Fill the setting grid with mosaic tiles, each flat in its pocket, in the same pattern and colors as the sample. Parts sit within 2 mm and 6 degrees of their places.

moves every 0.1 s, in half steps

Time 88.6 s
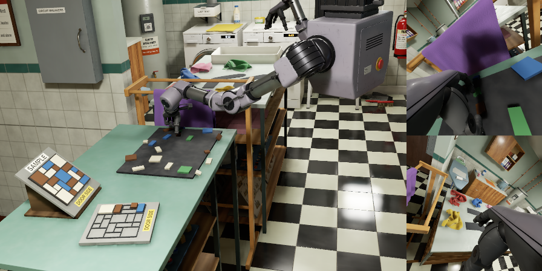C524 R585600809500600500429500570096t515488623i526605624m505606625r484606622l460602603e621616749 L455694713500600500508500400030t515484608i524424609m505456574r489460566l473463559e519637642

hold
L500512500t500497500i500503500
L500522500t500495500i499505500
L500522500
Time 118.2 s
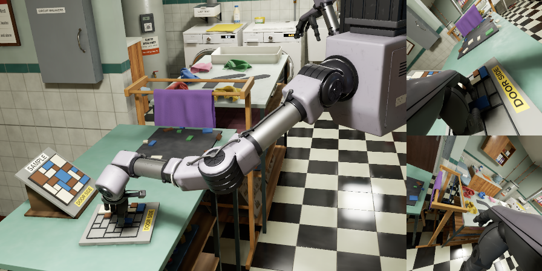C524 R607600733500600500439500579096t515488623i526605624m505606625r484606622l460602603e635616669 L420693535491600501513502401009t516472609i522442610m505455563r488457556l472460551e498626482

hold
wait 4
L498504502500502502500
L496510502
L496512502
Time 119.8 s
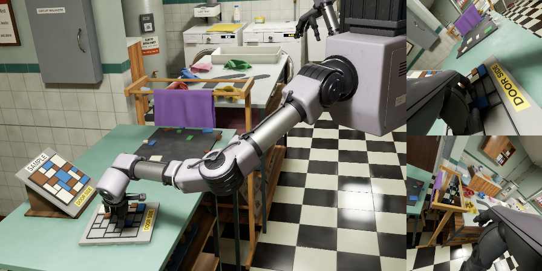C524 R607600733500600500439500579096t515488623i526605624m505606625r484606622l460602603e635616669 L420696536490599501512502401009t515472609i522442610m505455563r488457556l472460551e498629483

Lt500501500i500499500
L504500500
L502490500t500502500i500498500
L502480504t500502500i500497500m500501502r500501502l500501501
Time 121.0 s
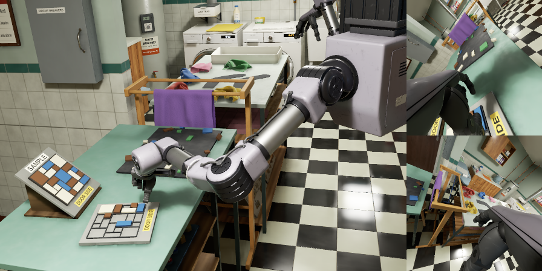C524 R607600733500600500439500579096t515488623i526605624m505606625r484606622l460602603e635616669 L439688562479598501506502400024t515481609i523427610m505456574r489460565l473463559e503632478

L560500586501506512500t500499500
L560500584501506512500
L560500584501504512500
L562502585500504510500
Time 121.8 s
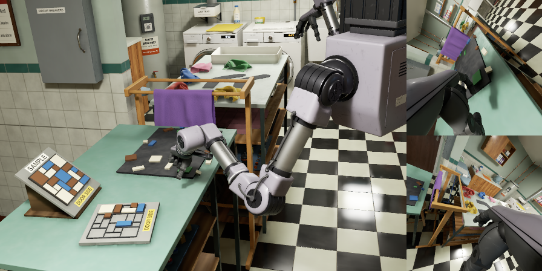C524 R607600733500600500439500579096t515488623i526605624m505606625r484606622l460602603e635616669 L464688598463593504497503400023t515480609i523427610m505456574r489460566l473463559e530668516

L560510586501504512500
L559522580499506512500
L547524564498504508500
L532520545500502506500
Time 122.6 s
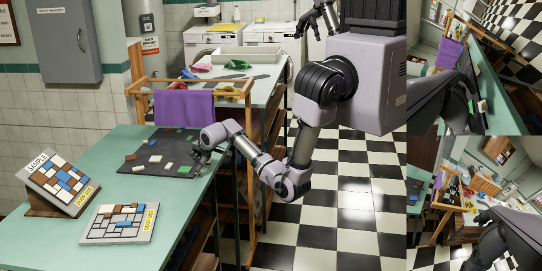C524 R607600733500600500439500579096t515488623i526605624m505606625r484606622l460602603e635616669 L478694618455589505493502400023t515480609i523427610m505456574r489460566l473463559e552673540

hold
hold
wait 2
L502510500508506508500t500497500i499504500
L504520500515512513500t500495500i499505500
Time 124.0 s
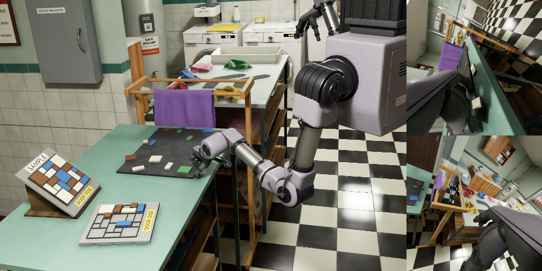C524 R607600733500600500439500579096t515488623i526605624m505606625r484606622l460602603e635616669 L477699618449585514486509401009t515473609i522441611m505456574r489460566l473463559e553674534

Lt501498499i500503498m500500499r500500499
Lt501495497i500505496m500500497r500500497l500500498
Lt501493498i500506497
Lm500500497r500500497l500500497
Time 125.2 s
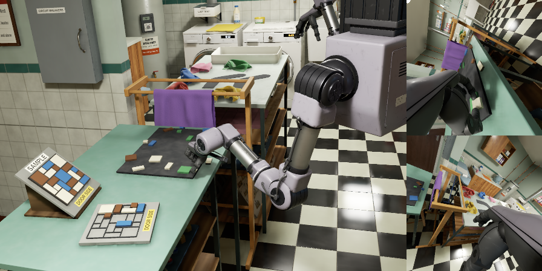C524 R607600733500600500439500579096t515488623i526605624m505606625r484606622l460602603e635616669 L473691612451586513488509401008t515472608i522441610m505456565r488459557l473462553e547674530

L442470416500494490500
L436482409497494488500
L436492409497494488500m500499499r500499500l500499499
L438498411500494490500
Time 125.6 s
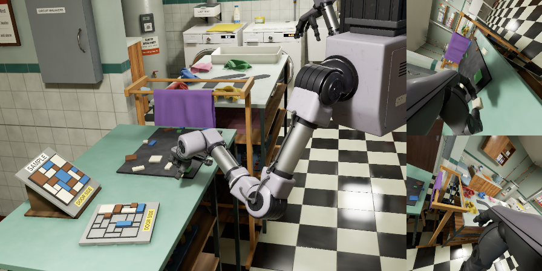C524 R607600733500600500439500579096t515488623i526605624m505606625r484606622l460602603e635616669 L459688592458590510494508401009t515472608i522441610m505456563r488457556l472461552e528666506

L438500407500492490500
L438500409500492490500
L436500409497494488500
L438500411498494490500
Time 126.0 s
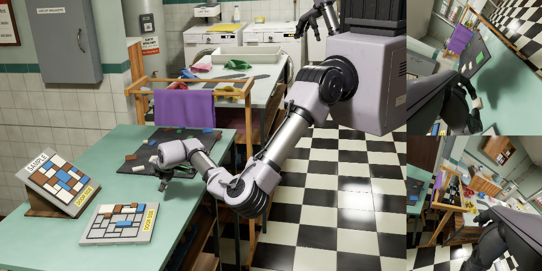C524 R607600733500600500439500579096t515488623i526605624m505606625r484606622l460602603e635616669 L446688572464593507500507400009t515472608i522441610m505455563r488457556l472461551e512646483

L436500409498494490500
L438500409499494488500
L436498409499492488500
L436500411498492490500
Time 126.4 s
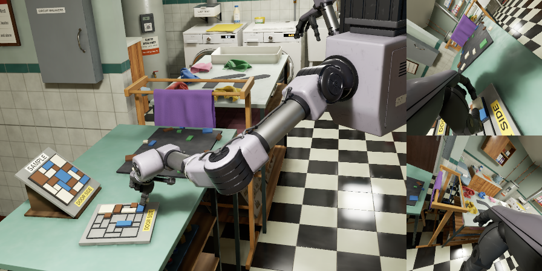C524 R607600733500600500439500579096t515488623i526605624m505606625r484606622l460602603e635616669 L432688552472596504506506400009t515472608i522441610m505455563r488457556l472461551e502621472

L436500411498494490500
L438506411498494490500
L438512411498492490500
L453518428500494490500
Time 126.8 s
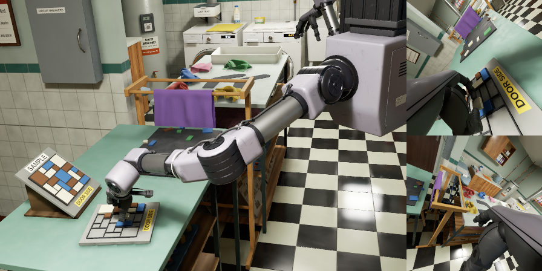C524 R607600733500600500439500579096t515488623i526605624m505606625r484606622l460602603e635616669 L419690533478598502511504401009t515472608i522441610m505455563r488457556l472461551e498615473

L468516451500496494500
L485514477
L496512492
L500508500
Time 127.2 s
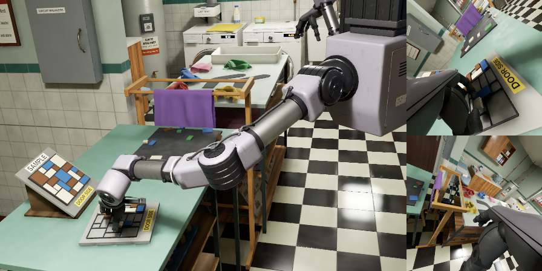C524 R607600733500600500439500579096t515488623i526605624m505606625r484606622l460602603e635616669 L416693529480598502512504401009t515472608i522441610m505455563r488457556l472461551e498620476

L500504500
hold
hold
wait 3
L496504500
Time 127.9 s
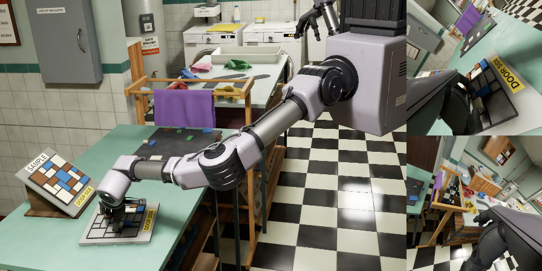C524 R607600733500600500439500579096t515488623i526605624m505606625r484606622l460602603e635616669 L416693529480598501512504401009t515472608i522441610m505455563r488457556l472461551e498621477

L494508502
L496510502
L500510500
L502506500
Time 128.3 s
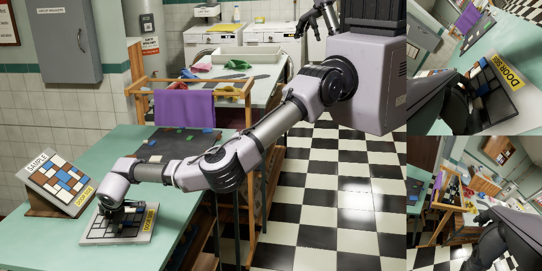C524 R607600733500600500439500579096t515488623i526605624m505606625r484606622l460602603e635616669 L416695529480598501512504401009t515472608i522441610m505455563r488457556l472461551e498624478

L504504500
L504500500
hold
hold
hold
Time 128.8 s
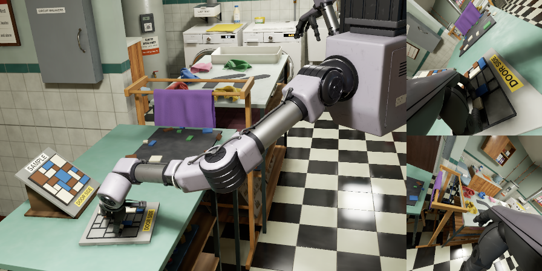C524 R607600733500600500439500579096t515488623i526605624m505606625r484606622l460602603e635616669 L416695529480598501512504401009t515472608i522442610m505455563r488457556l472461551e499623478

L500500500500500502500t501496499i500504498
Lt500501500i500501500
Li500499500
hold
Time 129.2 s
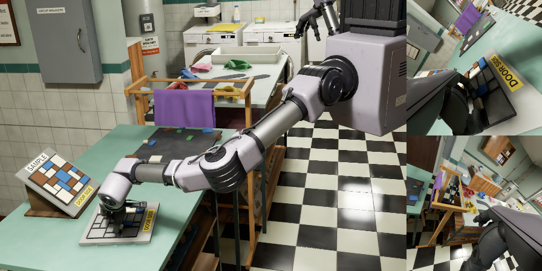C524 R607600733500600500439500579096t515488623i526605624m505606625r484606622l460602603e635616669 L416695529479598501512504401010t515473608i522441610m505455563r488457556l472461551e499623477

L500490500t500501500i500498500
L502480504t500502500i500498500
L513474521500500498500t500504500i501492500m500501504r500502504l500501503
L528476545500502496500t500507501i501490499m500501506r500501505l500501504
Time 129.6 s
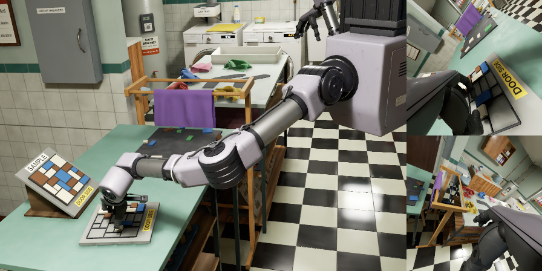C524 R607600733500600500439500579096t515488623i526605624m505606625r484606622l460602603e635616669 L418691532480598501512504401015t515476608i522436610m505456565r488458558l473461553e498619475

L541478566500502496500t500508501i501488500m500500506r500501505l500501505
L551480580500502496500t500510503i501489500m500500506r500501505l500501505
L556488586500504496500i501492500m500500506r500501505l500501504
L556498586500504494500t500503501r500501504
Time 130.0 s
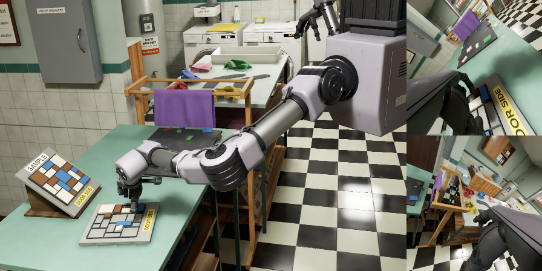C524 R607600733500600500439500579096t515488623i526605624m505606625r484606622l460602603e635616669 L429688549483599501510503401032t515487611i524423610m505456573r489459565l473462558e499621475

L554502586500504494500t500499498
L554500588500504496500l500500501
L556500590500502496500
L556500588500502496500
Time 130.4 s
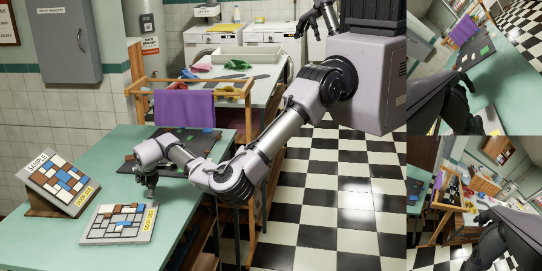C524 R607600733500600500439500579096t515488623i526605624m505606625r484606622l460602603e635616669 L441688568486599501508502400031t515485609i524422610m505456574r489460566l473463560e504637484

L556500588500504496500
L554500588500504494500
L554500586500504494500
L556500588500504496500
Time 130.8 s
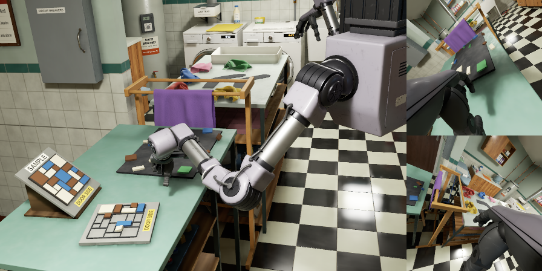C524 R607600733500600500439500579096t515488623i526605624m505606625r484606622l460602603e635616669 L454688587490600501505502400031t515485609i524422610m505456574r489460566l473462560e510654502

L554500586498504496500
L556500588498504496500
L556500588500502496500
L556502588500502496500
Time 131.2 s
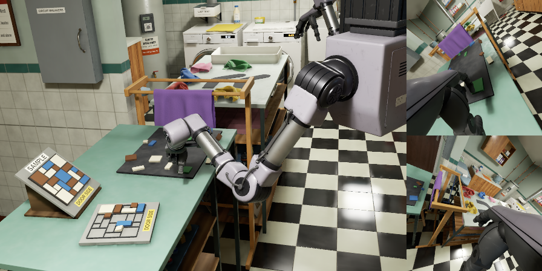C524 R607600733500600500439500579096t515488623i526605624m505606625r484606622l460602603e635616669 L466688606493600501503501400031t515485609i524422610m505456574r489460566l473462560e520663524

L554500588500504496500
L554500588500504494500
L556500590500504494500
L554502588498504496500
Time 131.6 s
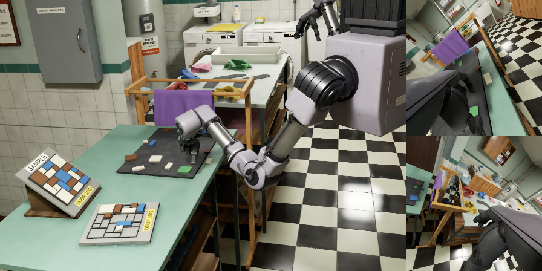C524 R607600733500600500439500579096t515488623i526605624m505606625r484606622l460602603e635616669 L478688625497600500499500400031t515485609i524422610m505456574r489460566l473462560e530665546

L556514588500504496500
L554526584500502496500
L543530566500502498500
L528526547500502498500
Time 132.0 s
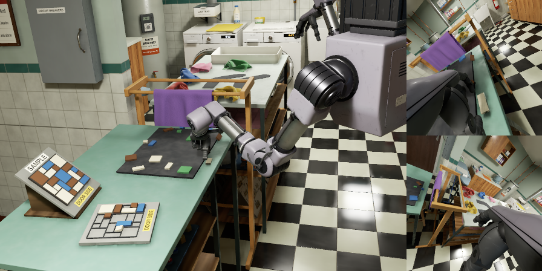C524 R607600733500600500439500579096t515488623i526605624m505606625r484606622l460602603e635616669 L488693641500600500497500400031t515485609i524422610m505456574r489460566l473462560e540662561

L515522523
L504514508
hold
hold
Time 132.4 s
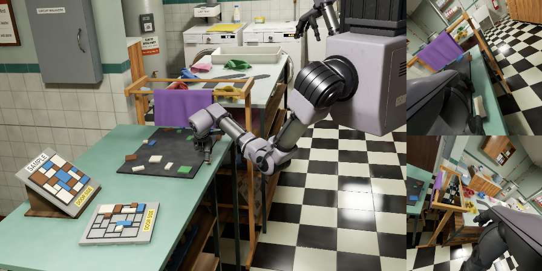C524 R607600733500600500439500579096t515488623i526605624m505606625r484606622l460602603e635616669 L489695642501600500497500400031t515485609i524422610m505456574r489460566l473462560e541662563

L500500500
hold
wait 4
L496512502500502500500
L494524506
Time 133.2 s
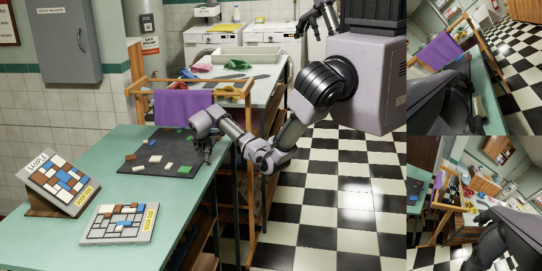C524 R607600733500600500439500579096t515488623i526605624m505606625r484606622l460602603e635616669 L489697643501600500496500400031t515485609i524422610m505456574r489460566l473462560e541661563

L496524504500502500500
L500518502
hold
L500504500
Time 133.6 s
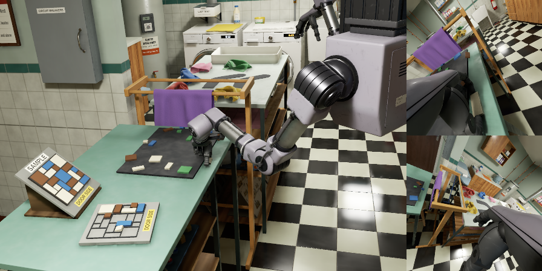C524 R607600733500600500439500579096t515488623i526605624m505606625r484606622l460602603e635616669 L489701643501600500496500400031t515485609i524422610m505456574r489460566l473462560e541661563

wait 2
Lt501498499i500502500
Lt500495499i499505500
hold
Lt500498500i500501500
Lt501496500i500502499l500500499
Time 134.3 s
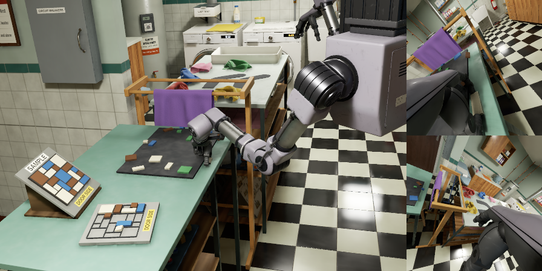C524 R607600733500600500439500579096t515488623i526605624m505606625r484606622l460602603e635616669 L488701643500600500496500400027t515483609i523425610m505456574r489460566l473462560e541661563

Lt501494499i500505498m500500497r500500497l500500498
Lt501492498i500507497l500500497
Lm500500497r500500497
Lt501492499m500500497r500500497l500500498
Lm500500497l500500498
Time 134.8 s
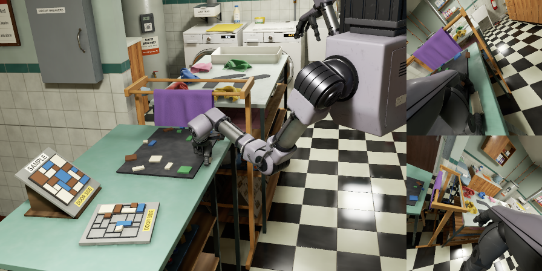C524 R607600733500600500439500579096t515488623i526605624m505606625r484606622l460602603e635616669 L488701643500600500496500400026t515481608i523425609m505456570r489460562l473462557e541661563

Lm500500497r500500497l500500498
L500498500m500500497r500499497l500500498
L500490500
L498480496m500500497r500499497l500499498
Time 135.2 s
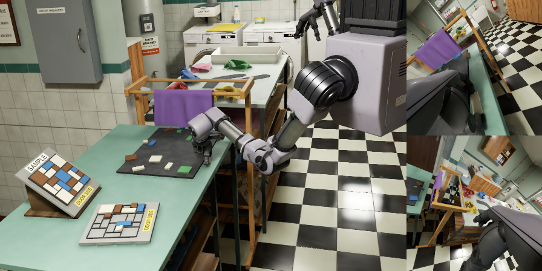C524 R607600733500600500439500579096t515488623i526605624m505606625r484606622l460602603e635616669 L488700643500600500496500400025t515481609i523426609m505456566r488459558l473462554e540661563

L487464477500500502500
L474452453500498504500
L461452430500498504500t501493498i499506499m500499498r500499499l500499498
L452462416500496504500
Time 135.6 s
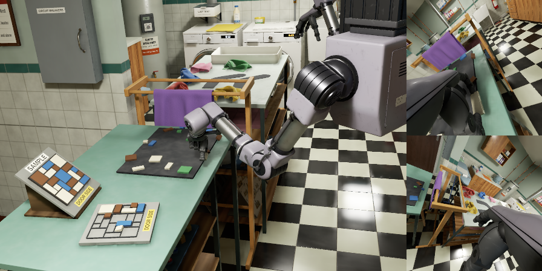C524 R607600733500600500439500579096t515488623i526605624m505606625r484606622l460602603e635616669 L483691634498600500497500400025t515481609i523426609m505456564r488458556l473461552e537663557

L446478408500496504500
L448494408500498504500
L448498408500498504500
L448500408500496504500
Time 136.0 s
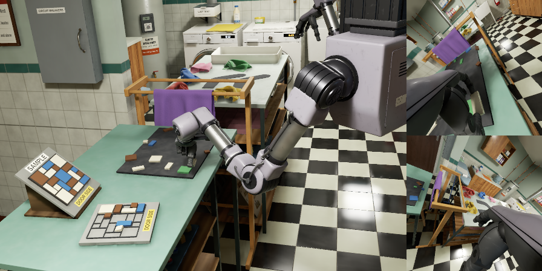C524 R607600733500600500439500579096t515488623i526605624m505606625r484606622l460602603e635616669 L472688614494600500499500400026t515481609i523426609m505455563r488457556l472461551e526665537

L448500408500496504500
L448500408500496504500
L448500410502496504500
L448500408502496504500
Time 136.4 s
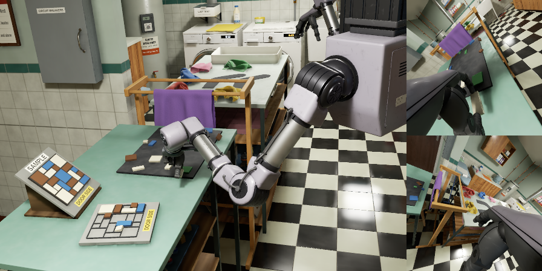C524 R607600733500600500439500579096t515488623i526605624m505606625r484606622l460602603e635616669 L460688595491600501502501400025t515481609i523426609m505455563r488457556l472461551e516660513

L448500406500496504500
L446500408500498504500
L446500408500498504500
L446500408502496506500
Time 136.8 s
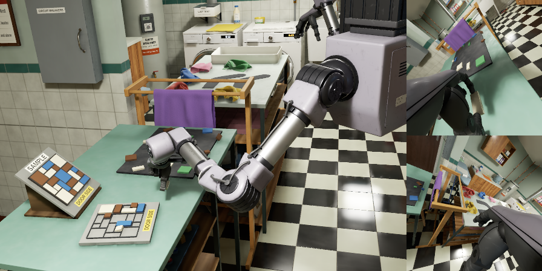C524 R607600733500600500439500579096t515488623i526605624m505606625r484606622l460602603e635616669 L448688574488599500505501400026t515481609i523426609m505455563r488457556l472461551e507645490

L450500410502496506500
L448502408500496504500
L446508406500496504500
L448516412500496504500
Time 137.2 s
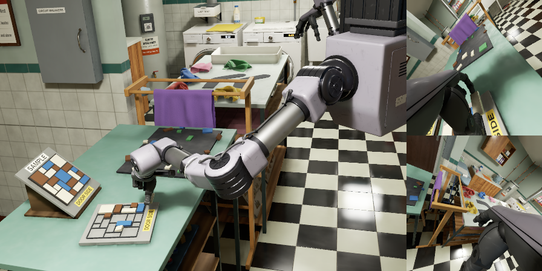C524 R607600733500600500439500579096t515488623i526605624m505606625r484606622l460602603e635616669 L437689555484599501508502400026t515481609i523426609m505455563r488457556l472461551e501624475

L459518430500498504500
L472516449
L487514475
L496512492
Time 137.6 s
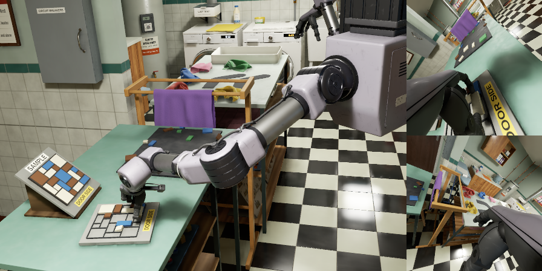C524 R607600733500600500439500579096t515488623i526605624m505606625r484606622l460602603e635616669 L430692543482598501509503400026t515481609i523426609m505455563r488457556l472461551e500618472

hold
hold
L500500500
hold
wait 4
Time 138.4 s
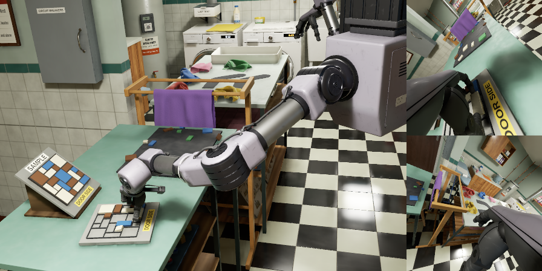C524 R607600733500600500439500579096t515488623i526605624m505606625r484606622l460602603e635616669 L430693543482598501509502400026t515481609i523426609m505455563r488457556l472461551e500619473

L494506500t502493497i499506499l500499500
L490512500
L494512500
L500510500
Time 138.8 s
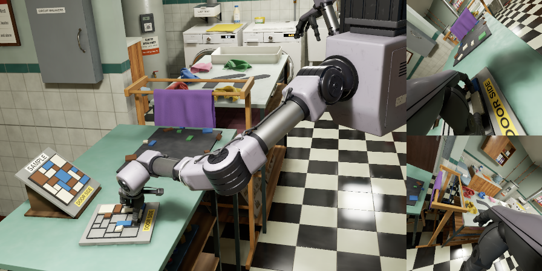C524 R607600733500600500439500579096t515488623i526605624m505606625r484606622l460602603e635616669 L429695543482598501509503400026t515481608i523425610m505455563r488457556l472460551e501623475

L502506500
L504504500
L504502500
hold
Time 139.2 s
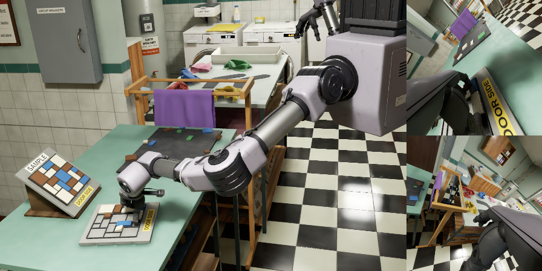C524 R607600733500600500439500579096t515488623i526605624m505606625r484606622l460602603e635616669 L430696543482598501509503400026t515481608i523425609m505455563r488457556l472460551e501624474

hold
Lt501494499i500504500
L502502500t500498500i500502500
L502502500500500502500t500501500i500499500
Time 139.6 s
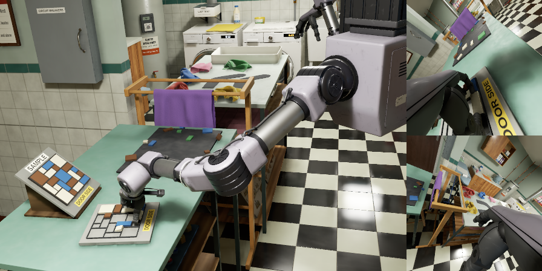C524 R607600733500600500439500579096t515488623i526605624m505606625r484606622l460602603e635616669 L430696543482598501509503400026t515481608i523425609m505455563r488457556l472460551e501624474

L502500500
L502492500i500498500
L502480504t500501500
L513472523500502504500t500503500i500498501m500500501
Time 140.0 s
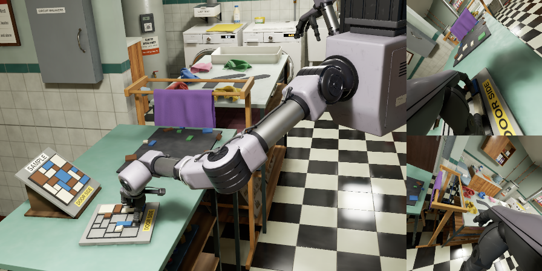C524 R607600733500600500439500579096t515488623i526605624m505606625r484606622l460602603e635616669 L430694544481598501509503400028t515482608i524424609m505455563r488457556l472460551e501621473

L528470549500504508500m500501505r500502505l500501504
L545478574503506512500m500502507r500503506
L554484590503506518500m500502508r500502507l500501504
L556492598505506520500m500500506r500500505l500501504
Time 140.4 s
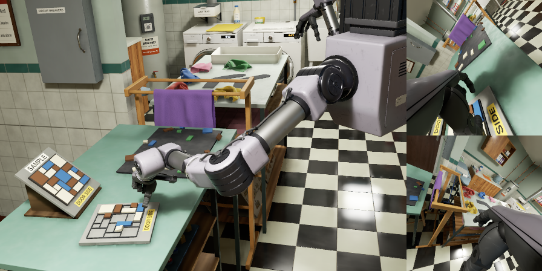C524 R607600733500600500439500579096t515488623i526605624m505606625r484606622l460602603e635616669 L438689558473596503505504400030t515485608i524423610m505457570r489460562l473461555e503626473

L554498598505506520500m500499504r500500504l500501504
L556500600503506522500
L556500600503506522500l500501502
L556500598503506520500m500500501
